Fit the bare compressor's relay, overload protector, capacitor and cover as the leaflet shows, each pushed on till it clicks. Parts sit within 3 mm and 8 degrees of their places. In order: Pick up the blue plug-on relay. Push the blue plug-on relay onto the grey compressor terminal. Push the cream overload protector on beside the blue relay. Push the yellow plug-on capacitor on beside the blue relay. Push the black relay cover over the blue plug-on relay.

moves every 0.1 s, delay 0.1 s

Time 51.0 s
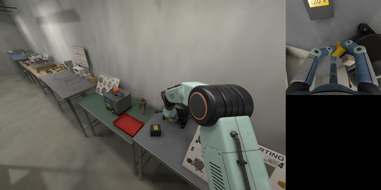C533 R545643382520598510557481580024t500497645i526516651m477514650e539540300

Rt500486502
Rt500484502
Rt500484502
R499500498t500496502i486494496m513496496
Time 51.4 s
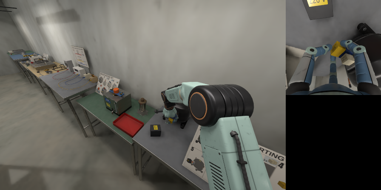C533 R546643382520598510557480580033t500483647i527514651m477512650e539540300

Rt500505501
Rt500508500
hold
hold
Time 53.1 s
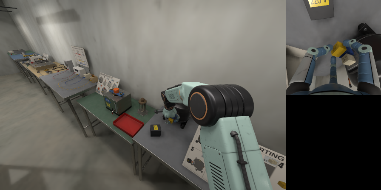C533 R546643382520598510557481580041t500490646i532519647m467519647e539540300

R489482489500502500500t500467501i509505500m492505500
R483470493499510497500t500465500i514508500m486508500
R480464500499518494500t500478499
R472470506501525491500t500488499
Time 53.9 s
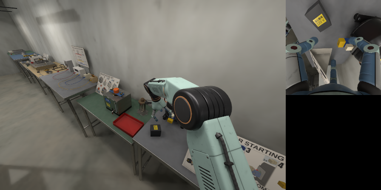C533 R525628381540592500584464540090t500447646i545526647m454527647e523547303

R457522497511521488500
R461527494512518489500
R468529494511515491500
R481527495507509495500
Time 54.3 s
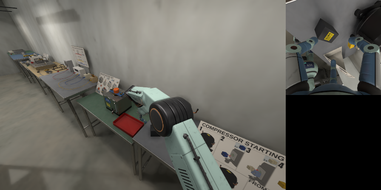C533 R507637380555583499583445507090t500447646i545526647m454527647e509560307

R495522497
R501512498
hold
hold
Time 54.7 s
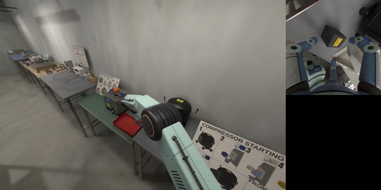C533 R504645379558582500582442500090t500447646i545526647m454527647e507562308

hold
R506508499
R512515499501500500500
R514518499
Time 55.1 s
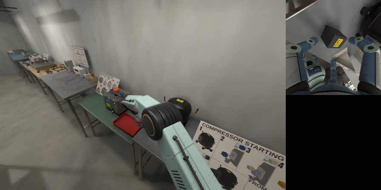C533 R507648378558582500582442500090t500447646i545526647m454527647e508562308

R514518499
R514519499
R513519500
R512518500501499500500
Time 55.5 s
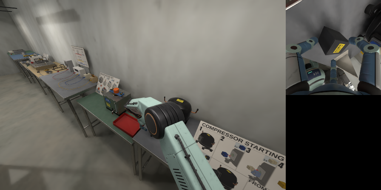C533 R513656378557582501582443500090t500447646i545526647m454527647e511563310

R511516500
R507509500500500500500
hold
R500500500
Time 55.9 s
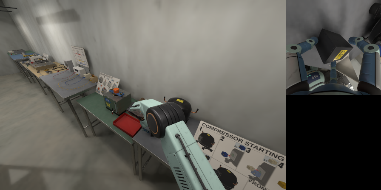C533 R516661378558582501582442500090t500447646i545526647m454527647e512564311

hold
Rt500506500i495497500m505497500
Rt500512500i490494500m510494500
Rt500512500i490494500m510494500
Rt500512500i490494500m510494500
Rt500512500i489494500m511494500
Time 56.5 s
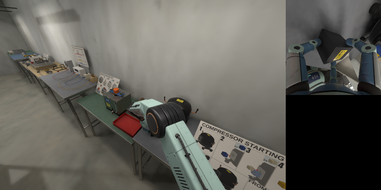C533 R516661378558582501582442500069t500458647i537521647m463521647e512564311

Rt500505499i492495498m508496498
Rt500517494i476486491m524486491
Rt500529488i462478480m538478480
Rt500532486i459477476m541477477
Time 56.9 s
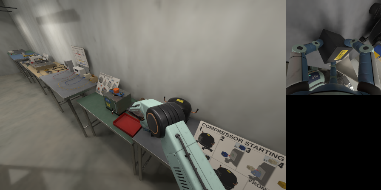C533 R516661378558582501582442500062t500463646i534519647m465519646e512564311

Rt500530487i459479477
Rm541479478
Rt500529488
hold
hold
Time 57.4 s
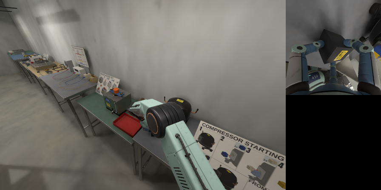C533 R516661378557582501582443500060t500465645i534519646m465519646e512564311

R500492500
R500483500
R500481500t500525490i458480477m542481477
R500484500
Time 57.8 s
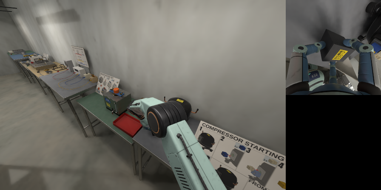C533 R516655378557582501582443500056t500470644i534517646m466517646e512561309

R500490500
Rt500521491i457482476m543482476
hold
hold
R500497500496491499500m544483476
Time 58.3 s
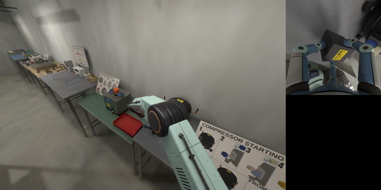C533 R516653378558582501582442500056t500469644i534518646m466518646e513560309

R499495499492481498500
R499495497489473496500t500520492i456483476
R500497495486467494500
R501498495484465492500
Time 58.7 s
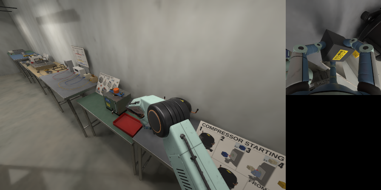C533 R516651378560580509574441533056t500470644i534518646m466518646e512555305

R502498495483465491500t500519493i455483475m545483475
R504498496483465490500
R506498496483466489500
R506496495483466488500t500518493i456484476m545484476
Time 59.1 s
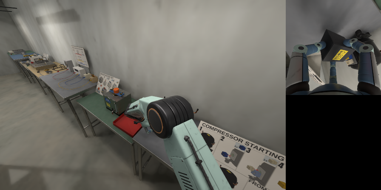C533 R517650376563575522535448578056t500470644i534518646m466518646e512550301

R506496494483467487500
R507495495483468485500
R509495495483468484500
R509493495483469483500t500517494i455485476m545484475
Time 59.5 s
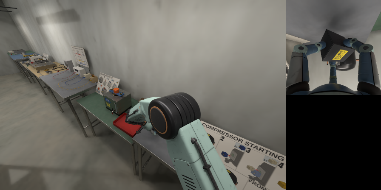C533 R520648374564569535482469593056t500470644i534518646m466518646e513545297

R509493494483470481500
R509493494482470480500
R509493494482471479500t500516494i455486476m545485476
R510492493483472478500
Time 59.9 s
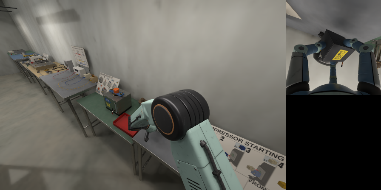C533 R524645372563562547437506577056t500470644i534518646m466518646e515540294

R509493493484473477500
R508493493483474476500t500515495i456486477m545486477
R508494492483475475500m545487477
R508494492484475474500t500514495m545487476
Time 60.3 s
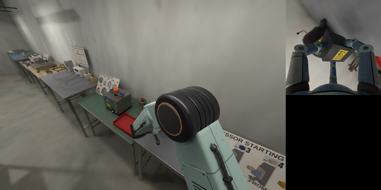C533 R528642369562553558422548540056t500470644i534518646m466518646e517537291

R507495492484476473500
R507496492484477471500i455487477m545487477
R506497493485479471500t500513496
R506498495485480471500
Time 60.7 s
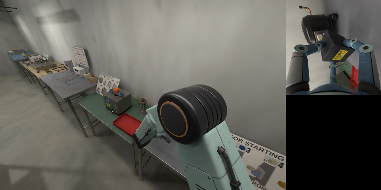C533 R531639366560543568443582498056t500470644i534519646m466519646e517536290

R507499499486482472500
R508499505491487480500
R509500510495493489500t500512496i455488477
R507500507i454488476m545488476
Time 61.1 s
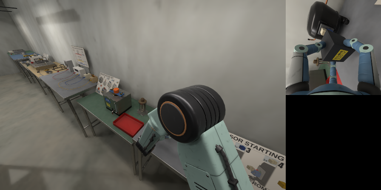C533 R534638367557535575478594473056t500470645i534519646m466519646e518537292

R502500502500500499500
Rt500511496
Ri454488476m546488476
R501500501
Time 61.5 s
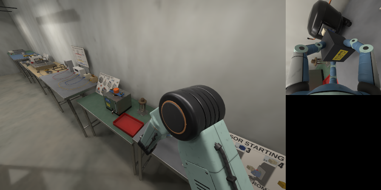C533 R535639368557534575480594472056t500470645i534519646m466519646e518537292

R503500507t500510497
R506500514501500501500m546489476
R511500518
R514500519
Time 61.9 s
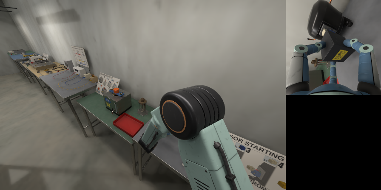C533 R537639372557534575479594473056t500470645i534519646m466519646e520538294

R515499520
R514500519
R510500515
R507500510
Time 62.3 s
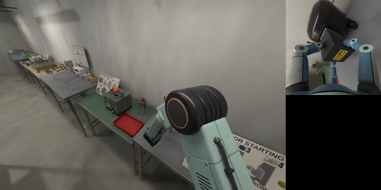C533 R543639380557534575479594473056t500470645i534519646m466519646e524540297

R506499508
R505499507
R503500504
hold
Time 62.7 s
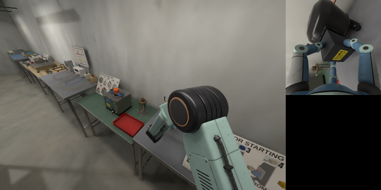C533 R546638384557534575479594473056t500470645i534519646m466519646e525541298

hold
hold
R502499503
R505499506
R506500508
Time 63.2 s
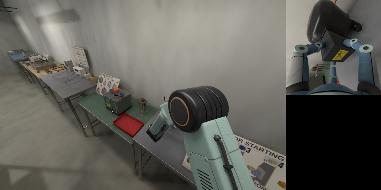C533 R547638385557534575479594473056t500470645i534520646m466520646e526541299

R507500510i454488476
hold
Rt500521490i460476479m539476479
R503502505
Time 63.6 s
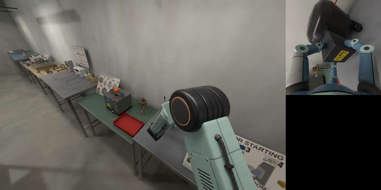C533 R547638386557535575479594472056t500472644i534521645m466521646e527541299

R501502501
R499501499
R497501497
Ri461479479m539479479
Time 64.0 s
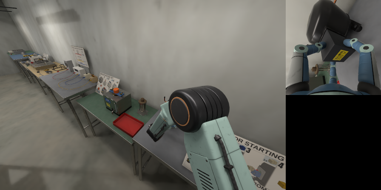C533 R546638384557534575479594473055t500470644i534518646m466518646e525541298

R498500497
Rt500524489i461481480m539481480
hold
Rt500504498i479490493m520490493
Rt500473501i519511500m481511500
Rt500470502i520511501m480511501
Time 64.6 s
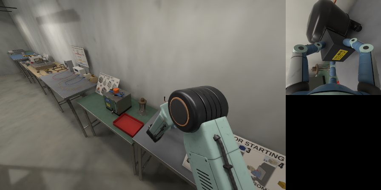C533 R546639384557534575479594473062t500464645i536517646m464517646e525541298

Rt500470500i519512500m481513500
R500500500t500490499i510507499
Rt500502500i500502499m501502499
Rt500507501i496500500m504499500
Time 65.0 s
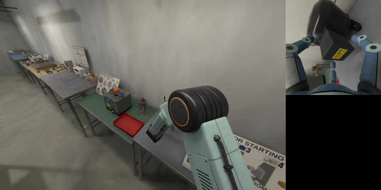C533 R546638384557534575479594473107t500439645i554529646m446530646e525541298

Ri495499500m505498500
hold
hold
R492499489t500486500i511507500m489507500
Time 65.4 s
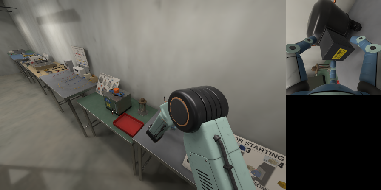C533 R546638384557534575479594473097t500444646i549529646m451528646e525541298

R483497477t500474500i522512500m478513500
R477493469
R475489467
R475484467t500497500i503502500m497502500
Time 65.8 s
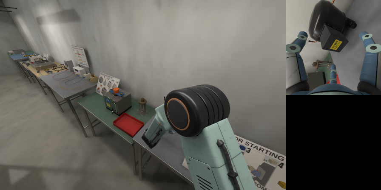C533 R537635372556534575479594473142t500418646i571540646m429541646e521536292

R477480469
R482480475
R487482482
R493490490
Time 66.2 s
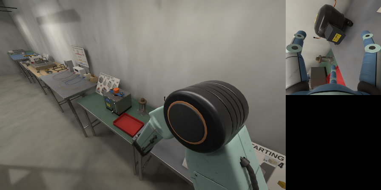C533 R528627361556534575479594473142t500418647i572541646m428541646e519530282

R497496497
hold
hold
hold
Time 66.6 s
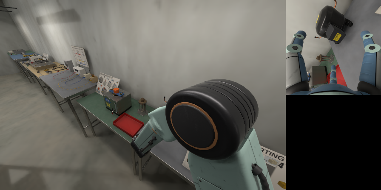C533 R527626360557534575479594473142t500418647i571541646m429541646e519529281

hold
hold
hold
hold
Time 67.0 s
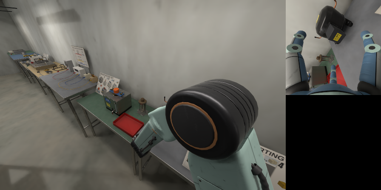C533 R527626360557534575479594473142t500418647i571541646m429541646e519529281

hold
hold
hold
hold
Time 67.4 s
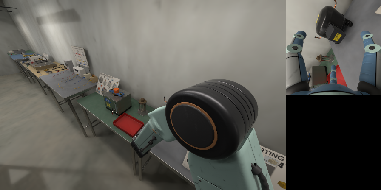C533 R527626360557534575479594473142t500418647i571541646m429541646e519529281

done
